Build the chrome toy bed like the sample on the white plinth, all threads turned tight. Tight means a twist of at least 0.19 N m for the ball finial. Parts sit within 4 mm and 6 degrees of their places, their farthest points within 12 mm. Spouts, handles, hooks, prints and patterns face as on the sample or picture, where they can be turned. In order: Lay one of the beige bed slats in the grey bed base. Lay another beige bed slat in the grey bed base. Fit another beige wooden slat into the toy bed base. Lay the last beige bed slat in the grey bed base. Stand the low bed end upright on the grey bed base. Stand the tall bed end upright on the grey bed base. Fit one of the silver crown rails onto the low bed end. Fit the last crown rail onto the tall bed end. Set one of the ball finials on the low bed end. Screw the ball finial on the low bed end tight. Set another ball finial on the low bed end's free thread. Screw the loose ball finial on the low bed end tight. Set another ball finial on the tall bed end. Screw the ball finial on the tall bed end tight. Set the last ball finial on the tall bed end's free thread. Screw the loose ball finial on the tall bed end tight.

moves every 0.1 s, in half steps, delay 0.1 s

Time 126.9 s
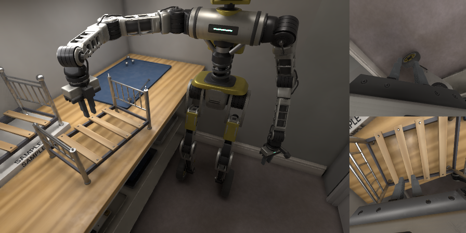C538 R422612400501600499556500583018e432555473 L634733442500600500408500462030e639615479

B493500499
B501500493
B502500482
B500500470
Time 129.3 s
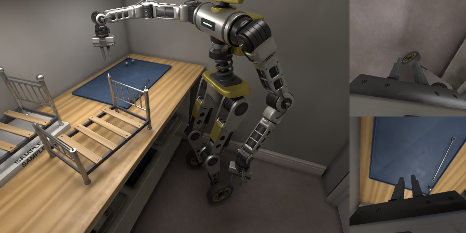C538 R402613525501600499598500519018e459555569 L581733405500600500408500539030e609615426

hold
hold
R525514495500504500500
R554530489502510500500
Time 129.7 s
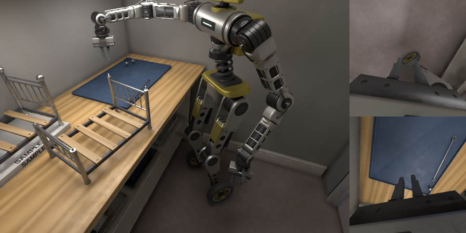C538 R404614524501600499598500517018e460556570 L581733405500600500408500539030e609615426

R579546486502520502500
R595556482502530502500
R604562480502536500500
R604562478500538500500
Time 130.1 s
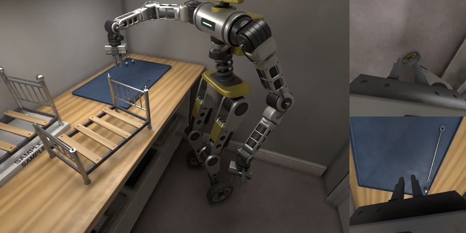C538 R423625521499600501600501497018e465559579 L581733405500600500408500539030e609615426

R602562477498536498500
R593560480498534498500
R569552485498522498500
R542540491500510498500
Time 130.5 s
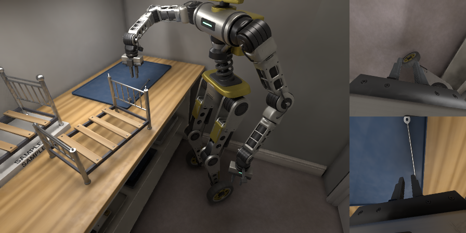C538 R443638516500600500597500474018e468564581 L581733405500600500408500539030e609615426

R519522494500504500500
hold
R500500500
hold
R500504500
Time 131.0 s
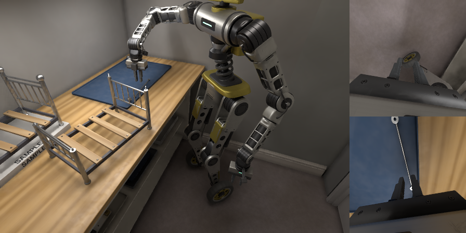C538 R445641516500600500596500473018e468565581 L581733405500600500408500539030e609615426

R500526500
R502550502
R502562502e494518485
R500560500
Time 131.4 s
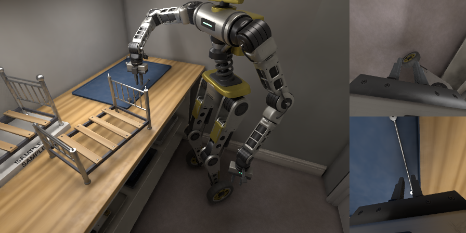C538 R445650516500600500596500473018e467569579 L581733405500600500408500539030e609616426

R498544500500500500500
R500528502
R500512500
hold
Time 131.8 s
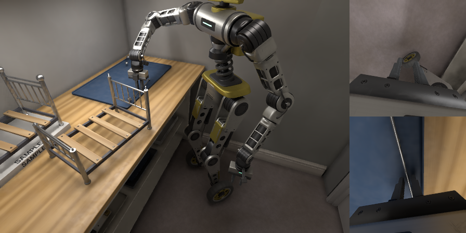C538 R445657516500600500596500473018e466571577 L581733405500600500408500539030e609616426

R500500500
R500500500500500500482
hold
hold
hold
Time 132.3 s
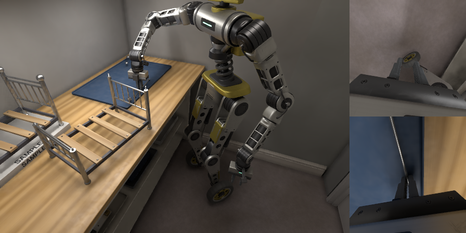C538 R445657516500600500596500473006e466571577 L581733405500600500408500539030e609616426

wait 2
R500470500
R500438498
R500424486500504500500
R500422472500514500500
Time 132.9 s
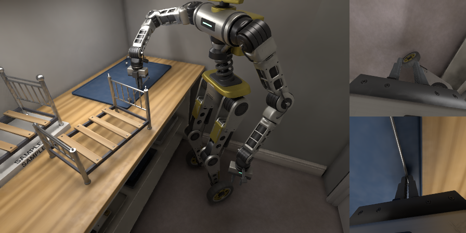C538 R445649515500600500596500472006e467567579 L581733405500600500408500539030e609616426

R498416453502534500500
R498412439504556501500
R501412434506568503500e465474445
R503416436504572503500e467470443
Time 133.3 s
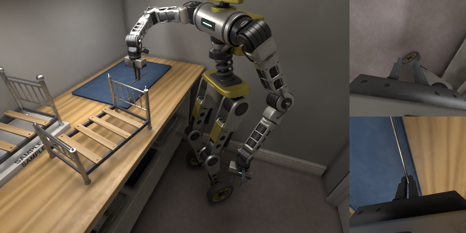C538 R445630504499600502583501444006e461563571 L581733405500600500408500539030e609615426

R502418438502572502500
R503422436502574502500
R501428430502574502500
R498434425500572502500
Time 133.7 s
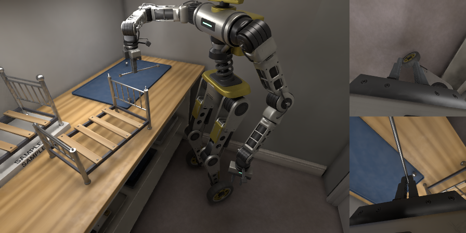C538 R445612490499600504541504409006e455557557 L581733405500600500408500539030e609616426

R495446419498572502500
R492456412498574502500
R488466410498574502500
R484474407498572502500
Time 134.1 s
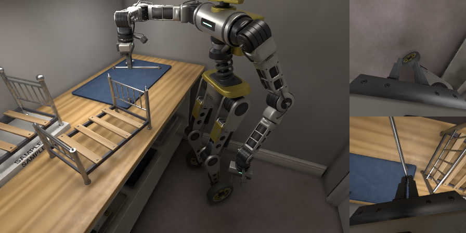C538 R444601472500600504487504401006e452553539 L581733405500600500408500539030e609616426

R480480405496562501500
R480486409496550499500
R485500433498530500500
R491514462
